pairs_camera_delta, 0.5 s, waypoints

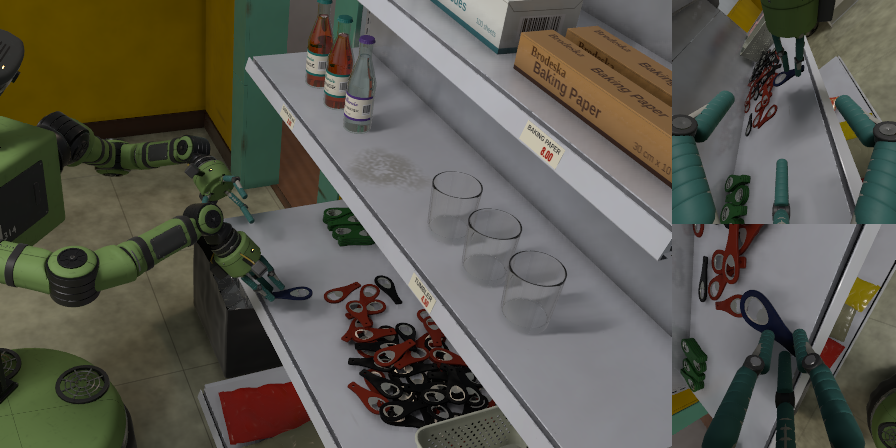R -135 138 1764, 56 64 52, -28 74 -61, 23. L -220 -17 1866, 52 70 -49, -85 47 -23, 102. Camera 1896, 9 -82 -57

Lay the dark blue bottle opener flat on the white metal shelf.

R: position x=+0 y=-5 z=-8 rotation rx=-0.5 ry=-12.2 rz=-14.5 grip=-6 | L: position x=+62 y=+62 z=-44 rotation rx=+18.7 ry=+14.7 rz=+3.7 grip=-33
